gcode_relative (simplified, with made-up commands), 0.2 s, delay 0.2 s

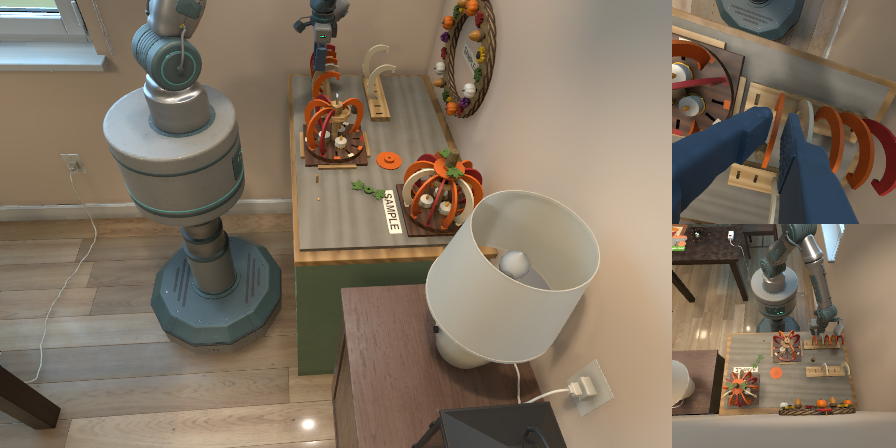R 413 266 1004, -4 0 -100, -1 100 0, 14. Base. Camera 321 -987 1755, 10 63 -77, 99 -8 6

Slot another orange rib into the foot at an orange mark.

G91 G1 X-0.3 Y0.5 Z-11.2
